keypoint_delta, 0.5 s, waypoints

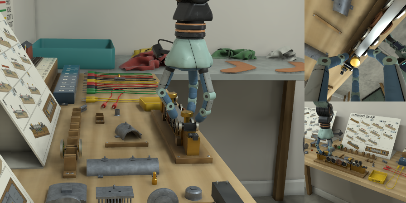R 76 223 857, 0 100 0, 97 0 23, 53, tips 0 -27 147, 37 21 150, -28 17 148. Base. Camera 304, 1 23 97, 100 -3 0

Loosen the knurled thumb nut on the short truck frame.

R501500499515500504485500497t500500500i486493498m505497499 B501500500
